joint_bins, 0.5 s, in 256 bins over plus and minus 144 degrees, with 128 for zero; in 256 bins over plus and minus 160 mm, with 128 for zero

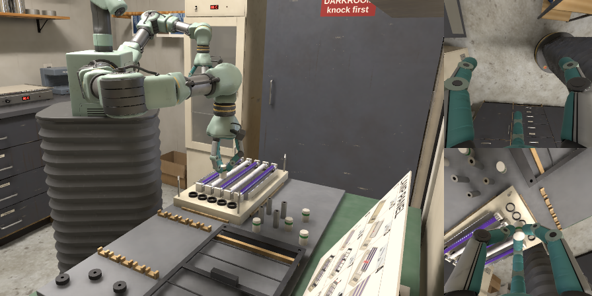R joints 98 72 -95 113 -124 112 12, 412 -400 1015, 0 -1 -100, -99 15 0, 14, tips 0 -14 146, 14 9 146, -13 8 146. L joints -21 126 25 112 -87 93 -84, 393 376 1141, 0 0 -100, 0 -100 0, 142, tips 0 82 147, 71 -41 147, -71 -41 147. Torso joints 400. Base. Camera 308 -1301 1359, 10 95 -30, 99 -10 2

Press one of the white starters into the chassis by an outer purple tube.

120 129 128 143 125 122 146 26 128 128 128 128 128 128 128 128 128 128 128 128 128 128 128 128 255 128 128 128 128 128 128 128 128 128 128 128 128 128
